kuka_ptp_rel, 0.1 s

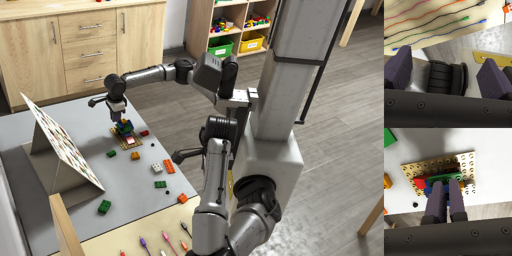R joints 81 61 -83 94 86 -89 2, 538 -400 111, 0 0 -100, 50 -86 0, 8. L joints 128 54 -63 136 149 -108 98, 200 222 427, 1 1 -100, 1 -100 -1, 94. Torso joints 201. Base. Camera 351 903 1182, -9 -76 -64, -99 2 11

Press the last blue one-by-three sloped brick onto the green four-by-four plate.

R: GRIP(0.3)
